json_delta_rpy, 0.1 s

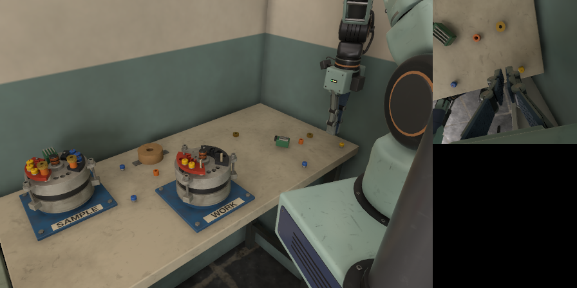R 480 -221 76, -1 0 -100, 36 -93 -1, 8. Base. Camera -203 349 513, 82 -25 -52, -29 -96 0

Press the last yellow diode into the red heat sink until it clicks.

{"arm": {"position": {"x": 1.7, "y": -9.0, "z": -2.5}}}
